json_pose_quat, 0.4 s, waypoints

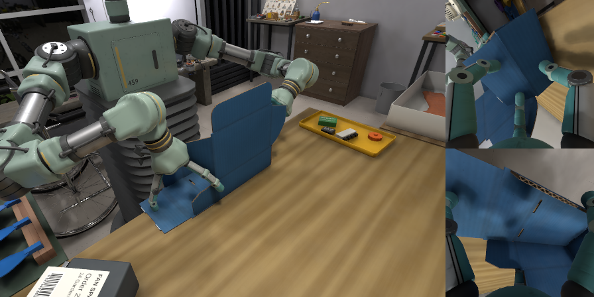R 459 -123 36, 5 30 -95, 14 94 31, 142, tips 0 -97 136, 85 48 137, -84 48 137. L 479 128 90, -5 -85 -52, 2 52 -86, 69, tips 0 43 147, 37 -20 146, -37 -21 146. Base. Camera 904 -401 485, -61 56 -56, 70 71 -5
{"right": {"position": [0.459, -0.123, 0.036], "rotation": [0.014, 0.072, 0.985, 0.154], "gripper": 0.142, "thumb": [0.000, -0.097, 0.136], "index": [0.085, 0.048, 0.137], "middle": [-0.084, 0.048, 0.137]}, "left": {"position": [0.479, 0.128, 0.090], "rotation": [0.014, -0.022, -0.871, 0.490], "gripper": 0.069, "thumb": [0.000, 0.043, 0.147], "index": [0.037, -0.020, 0.146], "middle": [-0.037, -0.021, 0.146]}, "base": [0.000, 0.000, 0.000]}

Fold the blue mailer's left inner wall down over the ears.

{"right": {"position": [0.458, -0.121, 0.025], "rotation": [0.013, 0.071, 0.981, 0.183], "thumb": [0.000, -0.090, 0.141], "index": [0.082, 0.048, 0.138], "middle": [-0.083, 0.048, 0.138]}, "left": {"position": [0.479, 0.097, 0.085], "rotation": [0.009, -0.025, -0.951, 0.307], "gripper": 0.071, "thumb": [0.000, 0.043, 0.146], "index": [0.038, -0.022, 0.146], "middle": [-0.037, -0.022, 0.146]}}
